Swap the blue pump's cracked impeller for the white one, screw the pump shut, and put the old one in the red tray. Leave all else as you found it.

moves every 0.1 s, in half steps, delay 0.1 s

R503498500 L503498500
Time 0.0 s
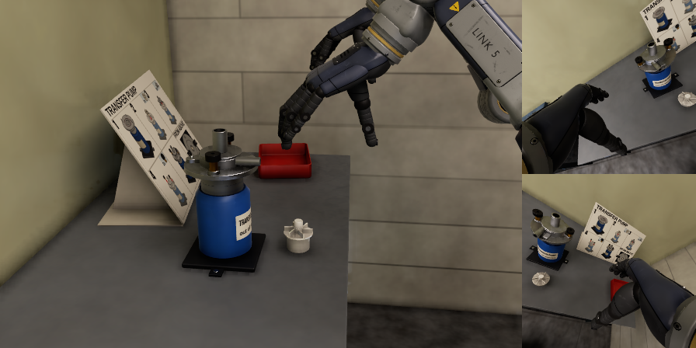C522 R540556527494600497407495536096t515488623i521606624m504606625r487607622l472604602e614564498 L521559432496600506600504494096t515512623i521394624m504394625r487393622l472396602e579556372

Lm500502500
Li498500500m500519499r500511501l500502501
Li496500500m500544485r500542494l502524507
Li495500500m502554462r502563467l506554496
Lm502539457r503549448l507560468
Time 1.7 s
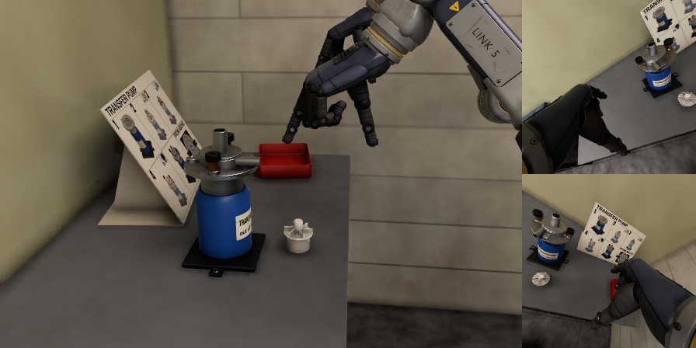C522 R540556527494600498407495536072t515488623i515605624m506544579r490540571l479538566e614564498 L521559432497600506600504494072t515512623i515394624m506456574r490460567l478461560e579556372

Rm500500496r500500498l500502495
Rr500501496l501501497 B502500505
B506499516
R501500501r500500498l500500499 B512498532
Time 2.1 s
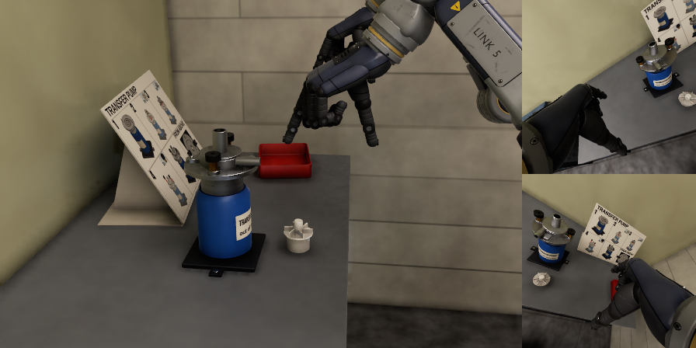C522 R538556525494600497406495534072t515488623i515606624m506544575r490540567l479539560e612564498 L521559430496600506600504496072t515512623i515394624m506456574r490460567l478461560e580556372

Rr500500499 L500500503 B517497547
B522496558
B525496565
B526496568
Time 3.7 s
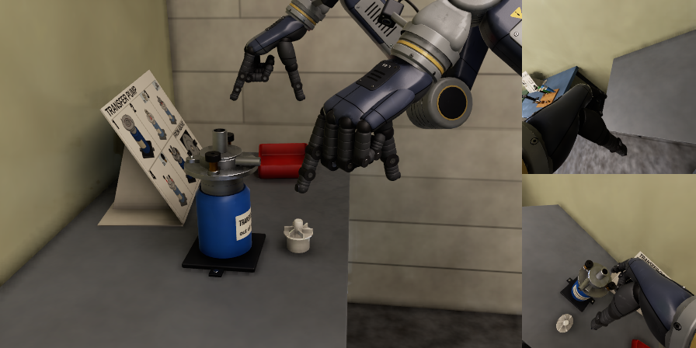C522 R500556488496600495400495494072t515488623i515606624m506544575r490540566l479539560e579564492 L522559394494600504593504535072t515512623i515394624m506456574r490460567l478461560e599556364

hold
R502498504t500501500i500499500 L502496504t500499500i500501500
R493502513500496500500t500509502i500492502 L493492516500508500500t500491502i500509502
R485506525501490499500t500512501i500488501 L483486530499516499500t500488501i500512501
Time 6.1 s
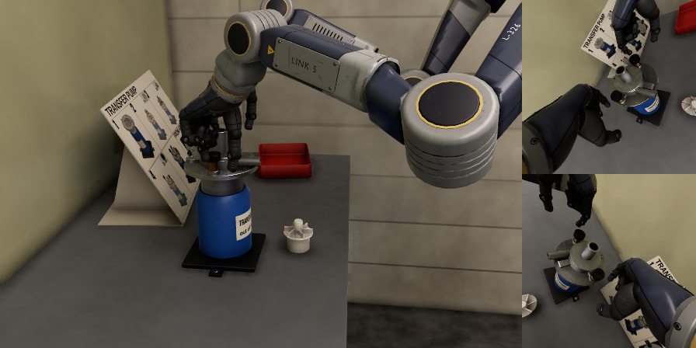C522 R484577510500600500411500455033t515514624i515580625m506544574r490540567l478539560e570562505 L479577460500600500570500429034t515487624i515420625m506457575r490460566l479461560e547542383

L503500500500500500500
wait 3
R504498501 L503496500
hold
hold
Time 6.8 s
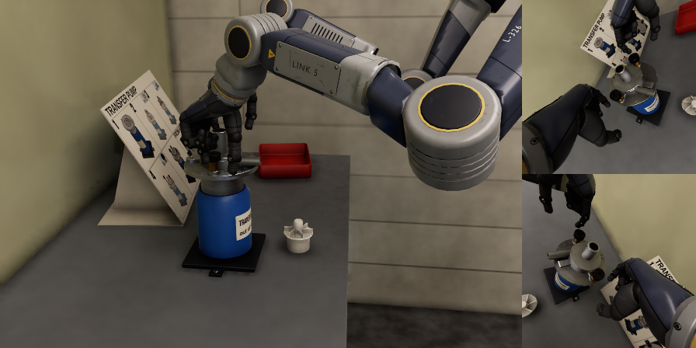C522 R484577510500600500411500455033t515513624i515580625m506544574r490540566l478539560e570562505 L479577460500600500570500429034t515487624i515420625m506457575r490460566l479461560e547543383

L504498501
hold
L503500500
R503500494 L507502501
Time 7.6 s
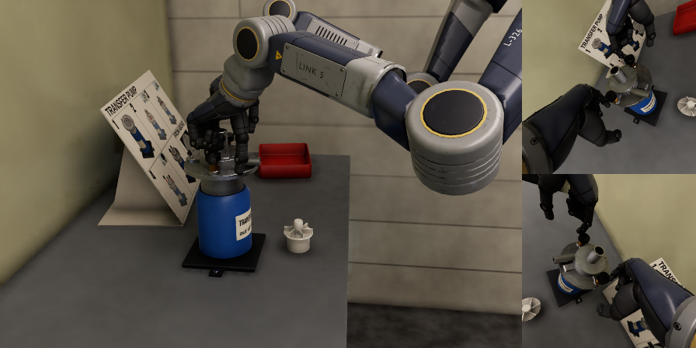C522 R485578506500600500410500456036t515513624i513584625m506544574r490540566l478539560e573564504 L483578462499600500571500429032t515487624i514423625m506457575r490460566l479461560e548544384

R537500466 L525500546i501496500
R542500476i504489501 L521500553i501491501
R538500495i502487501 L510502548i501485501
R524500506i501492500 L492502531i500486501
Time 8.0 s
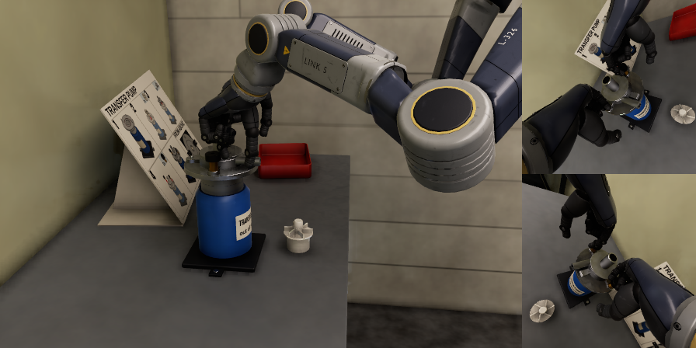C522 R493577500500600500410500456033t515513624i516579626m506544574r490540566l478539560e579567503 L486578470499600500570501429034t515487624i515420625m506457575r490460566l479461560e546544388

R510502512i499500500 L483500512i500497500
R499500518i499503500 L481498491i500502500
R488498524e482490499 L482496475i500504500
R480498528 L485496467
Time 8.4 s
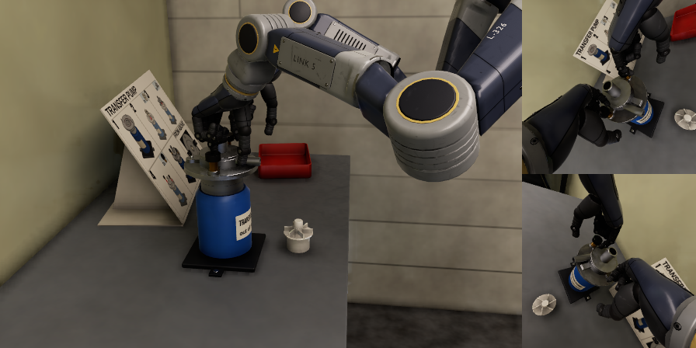C522 R493578504500600499411500455032t515514624i516578626m506544574r490540566l478539560e579567504 L482578471500600500570500429035t515487624i516417625m506457575r490460566l479461560e544543389

R468498531 L485498458i498504500
R463500525i498509500 L486500454i498510500
R465500508i498512500 L494500456i498517500
R479498494i499508500 L509500467i500519500
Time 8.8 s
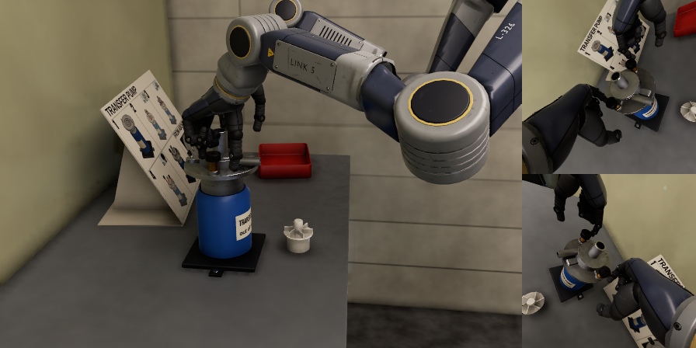C522 R487578510501600499411500455033t515514624i515579625m506544574r490540566l478539560e573564504 L479578464500600500570500429039t515487624i515411625m506457575r490460566l479461560e546543386

R494494486i500501500 L521498487i500512499
R508496483i501497500 L524496509i500499500e501498496
R518498478 L525498526i500495500
R526500472500500500500 L519500535
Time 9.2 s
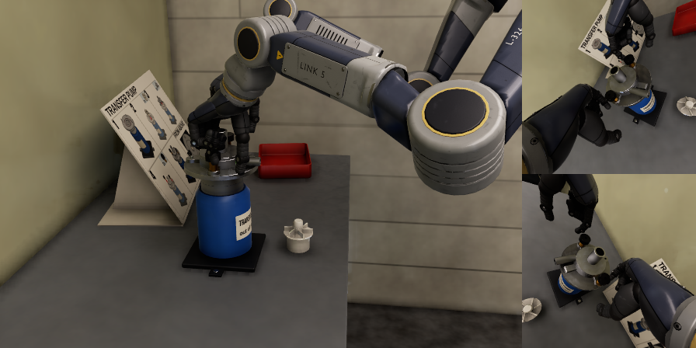C522 R485577506500600500410500456037t515513624i513586625m506544574r490540566l478539560e573563503 L483578462499600500571500429031t515487624i515425625m506457575r490460566l479461560e548544383

R536500468i502493500 L520500543i501494501
R542500476i503487501 L517500546i501489502
R539500493i502485500 L508502544i500484502
R526502508i501490500 L494502530i499485501
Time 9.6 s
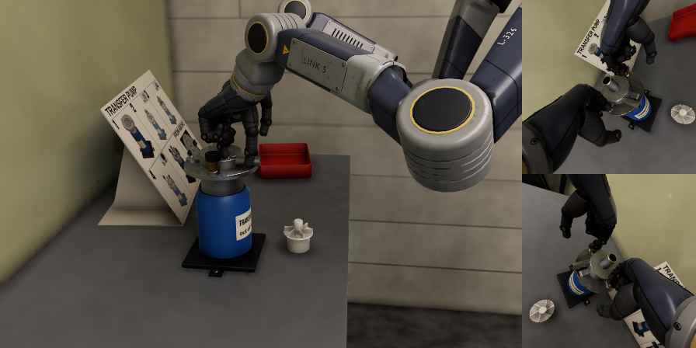C522 R492577500500600500410500456034t515513624i515580625m506544574r490540566l478539560e577566502 L486577469500600500570501429032t515487624i516424626m506457575r490460566l479461560e546544386

R510502512i500501500 L486500512i500496500
R498500517i499504500 L481498491i500503500
R488498524 L481498477i500505499
R480498528 L483498465
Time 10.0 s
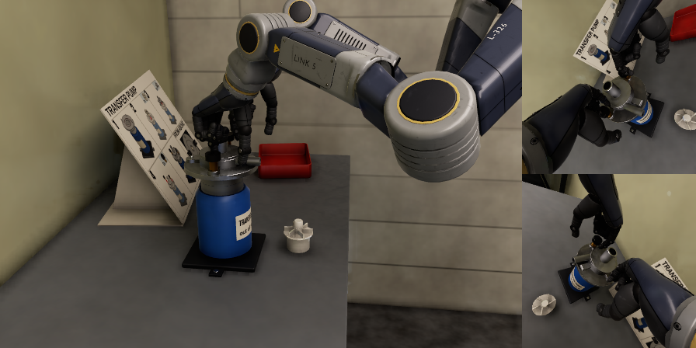C522 R493578504500600500411500455032t515514624i516577625m506544574r490540566l478539560e579567503 L483578471500600500570500429036t515487624i516417626m506457575r490460566l479461560e544543389

R468498531i499505500 L483498457
R463500525i498509501 L486500454i498510500e509496476
R466500510i498512501 L494500456i498517500
R479498494i499506500 L510498469i500519500
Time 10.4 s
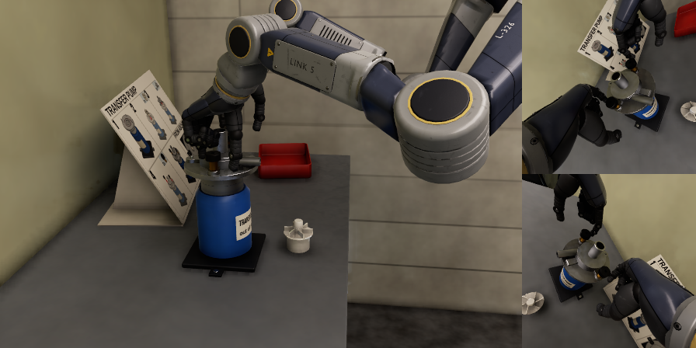C522 R485578509501600499411500455034t515514624i515582626m506544574r490540566l478539560e572563505 L479578463500600500570500429036t515487624i515417625m506457575r490460566l479461560e546542384

R494494486i500499500 L522496488
R507496481 L524496509i500499501
R518498478 L523498525i500495501
R527502474 L519500535
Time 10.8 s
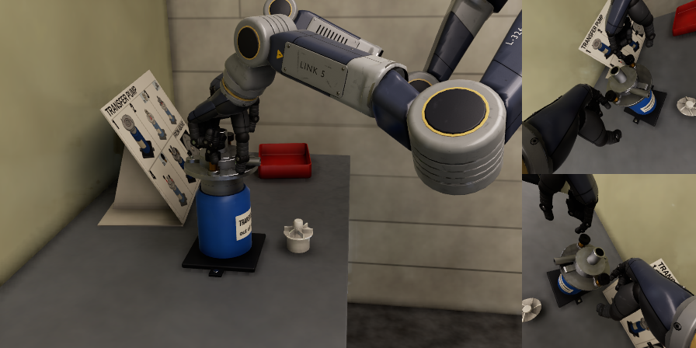C522 R485577506500600500410500456035t515513624i513583625m506544574r490540566l478539560e571563504 L483577462500600500570500429032t515487624i515423625m506457575r490460566l479461560e548544383

R536502468i503494500e526512486 L520500543i500495500
R542500473i504488500e525512488 L517500546i501489501
R541500492i503484500 L507502542i500484501
R526500508i501490500 L494502530i500485500
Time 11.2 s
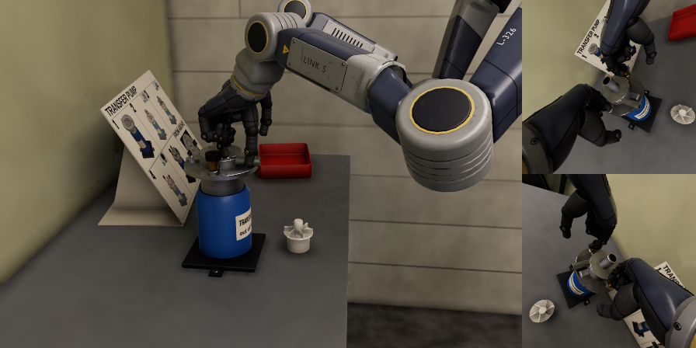C522 R493577500500600500410500456033t515513624i516579625m506544574r490540566l478539560e578567502 L486577470500600500570501429034t515487624i516420626m506457575r490460566l479461560e545544388

R510502515i499500500 L486500512i500496500
R498500520i499504500 L481498491i500503500
R488498524 L481498477
R478498526 L485498467
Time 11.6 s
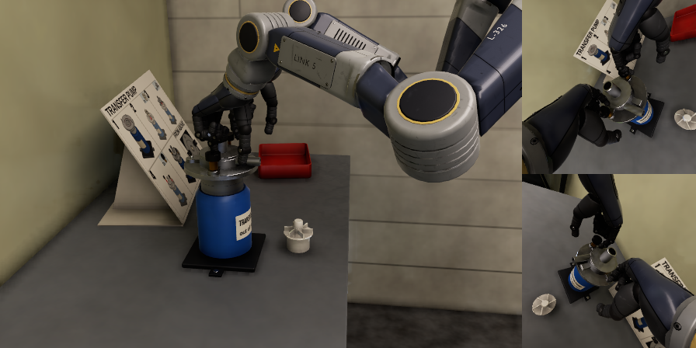C522 R493577504500600500411500455031t515514624i516576625m506544574r490540566l478539560e578566503 L482577470500600500570500428036t515487624i517416626m506457575r490460566l479461560e544543389

R468498531i499505500 L485498458i498504500e506494479
R464500524i498509501 L486500454i498510500
R465500508i498511501 L493500455i498517500
R480498498i499508500 L506500467i500519500
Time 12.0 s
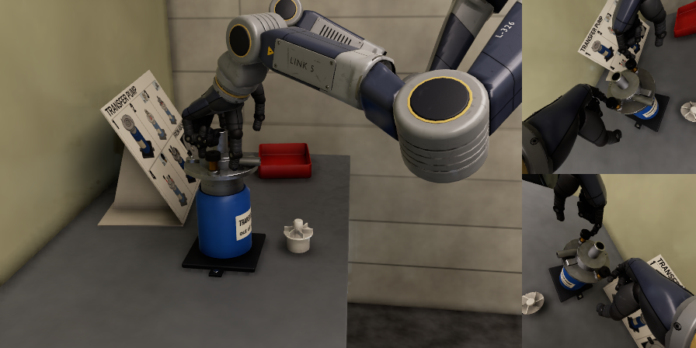C522 R486578510501600499410500455033t515514624i515580625m506544574r490540566l478539560e573564504 L479577464500600500570500429039t515487624i515411625m506457575r490460566l479461560e545542386

R496496499i500501500 Li500509499
R503496503i501497500 Li500499500
L503498503i500495501
Ri500498500
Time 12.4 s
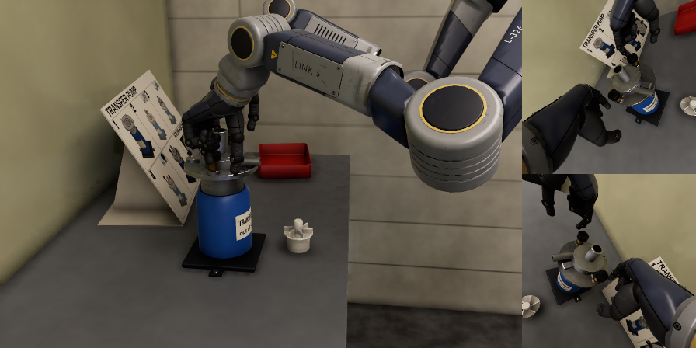C522 R485577509500600500410500455034t515513624i515581625m506544574r490540566l478539560e571563504 L480577461500600500570500429033t515487624i515422625m506457575r490460566l479461560e547543383

Li500498500
hold
L501500499
hold
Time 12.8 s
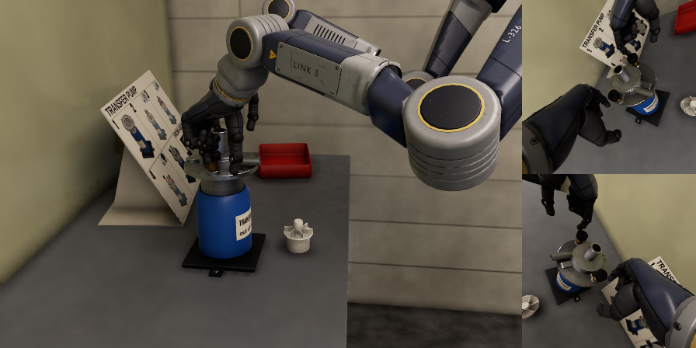C522 R484577509500600500410500456034t515513624i515580625m506544574r490540566l478539560e571563504 L480577461500600500570500429034t515487624i515420625m506457575r490460566l479461560e547543383

L501498501
hold
hold
R501500493 L511500502
R502500483 L519500507
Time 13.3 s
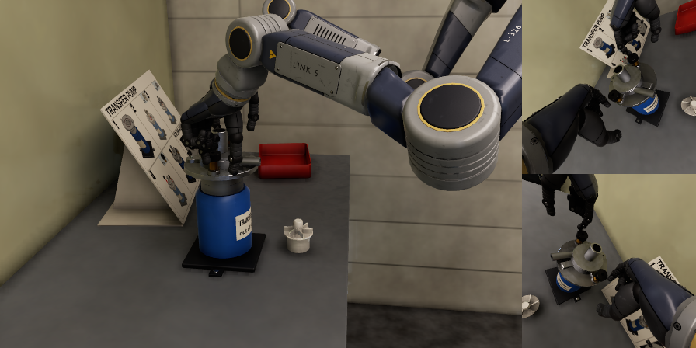C522 R484577509500600500410500456034t515513624i515580625m506544574r490540566l478539560e571563504 L481577461500600500570500429034t515487624i515420625m506457575r490460566l479461560e547543383

R512500476 L523500516
R522498471 L523498528
R533500468 L524498542i501499500
R542500470i503493500 L521498550i502494501
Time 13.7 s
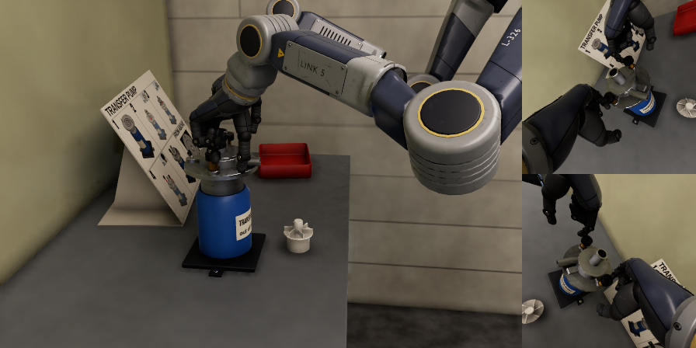C522 R486577504500600500410500456038t515513624i512589625m506544574r490540566l478539560e573564503 L483577463500600500571500430030t515487624i514428625m506457575r490460566l479461560e548544384

R542500485i504487501 L516500550i501487501
R533500500i502487500 L501502540i500484501
R516500509i500497500 L486502520e485488513
R503500514i499502500 L482500502i499500500
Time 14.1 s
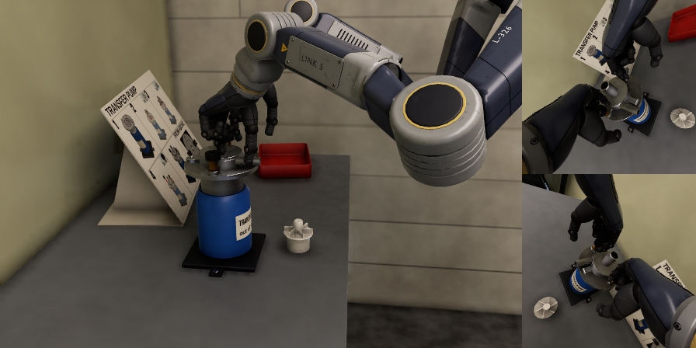C522 R494577502500600500410500456032t515513624i516577625m506544574r490540566l478539560e579567503 L485578472500600500570500429036t515487624i516416625m506457575r490460566l479461560e544543389

R494500521 L483498484i500503500
R484498526 L484496471i500503500
R474496531 L486498462i500503500
R464498532i498507500 L484500455i498507500
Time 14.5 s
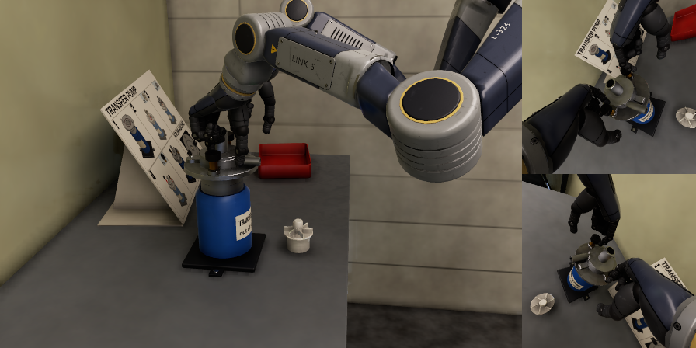C522 R491577507500600500411500455029t515514624i517572625m506544574r490540566l478539560e575566504 L481577468500600501569501428040t515487624i517408625m506457575r490460566l479461560e545543388

R462502520i497511500 L490500455i498514500
R470502502i498512500 L502500460i499519500
R486496489i500503500e487488490 L516498480i500515500
R499494483i501499500 L523496499i500502500
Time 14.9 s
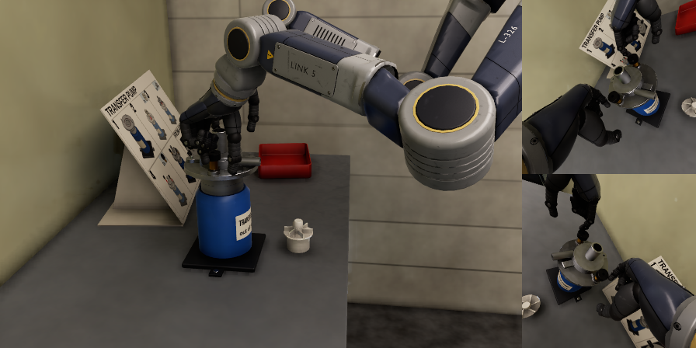C522 R484578508501600500411500455035t515514624i514583625m506544574r490540566l478539560e571563504 L480577461500600500570500429032t515487624i515424625m506457575r490460566l479461560e548544384

R512496478i501497500 L525498518i500496500
R522500477 L522500529e493498507
R533500471 L520500538
R542500470i503491501 L521500547i501492501
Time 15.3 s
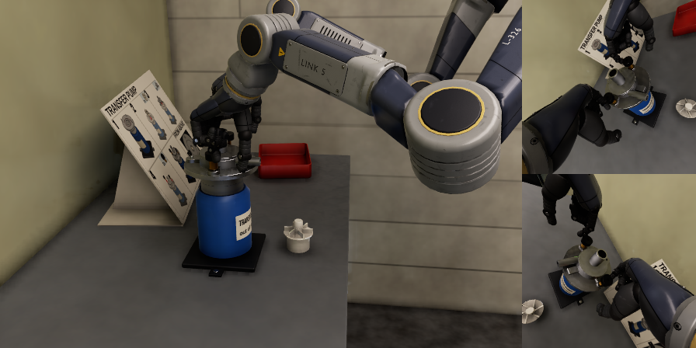C522 R487577502500600500410500456039t515513624i513591624m506544574r490540566l478539560e574564502 L484577464499600500571500430028t515487624i515431624m506457575r490460566l479461560e547544384

R542500485i503486501 L514500549i501486502
R531500502i501487500 L501502540i500484502
R516502509i500497500 L486502520i500489500
R505500515i499502500 L480500501i499500500
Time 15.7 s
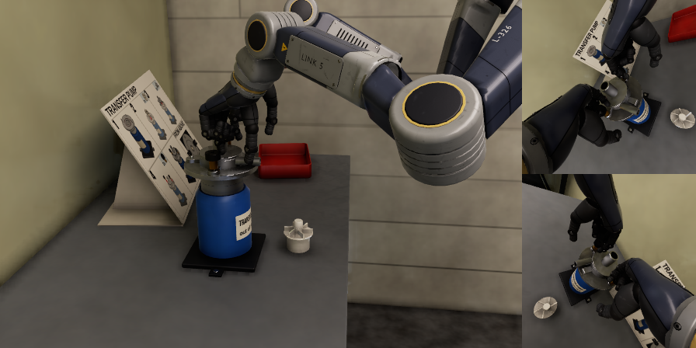C522 R494577501500600500410500456032t515513624i516576625m506544574r490540566l478539560e579567502 L486577472500600500570500429036t515487624i515416626m506457575r490460566l479461560e545544388

R494498521i499504500 L481496482i500504500
R484498526 L484496471
R473498529 L486498462i500503500
R464498529i498507500 L484500455i498507499
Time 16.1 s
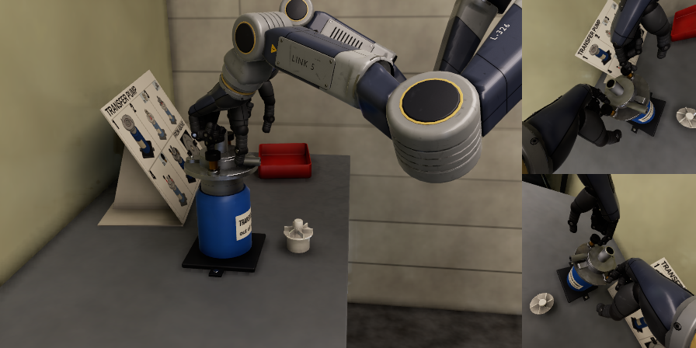C522 R491577507500600500411500455029t515514624i517571625m506544574r490540566l478539560e575565504 L481577468500600501569501428040t515487624i517408625m506457575r490460566l479461560e545543388

R464500518i498512501 L492502456i498514500e511496477
R470502502i498512501 L503500462i499518500
R487498490i500503500 L516498480i501515500
R501496484i501498500 L523496499i500502500
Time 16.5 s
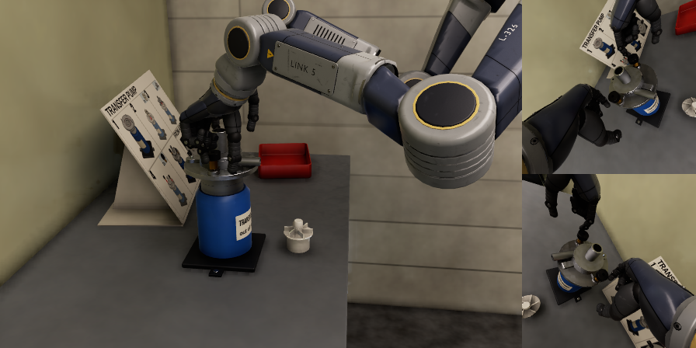C522 R484577508501600500411500455035t515514624i514583626m506544574r490540566l478539560e571563504 L480577461500600500570500429033t515487624i515423625m506457575r490460566l479461560e547542384

R512496478i501497500 L525498518i500496500
R520498475i500498500 L522498529
R532500469i501496500 L520498538
R542500470i503492500 L520500549i501492501
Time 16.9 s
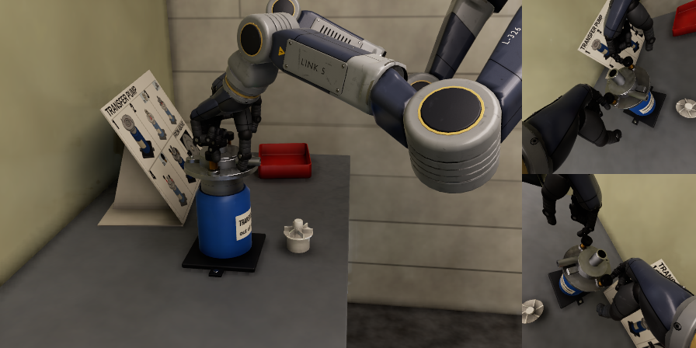C522 R487577503500600500410500456039t515513624i512591625m506544574r490540566l478539560e574564503 L484577464500600500571500430028t515487624i515431624m506457575r490460566l479461560e547544384

R543500483i504486500 L513500548i501486502
R533500500i502486500 L500502538i500483502
R517500511i500497500 L486502520i500489500
R505500515i499502500 L483500501i500500499
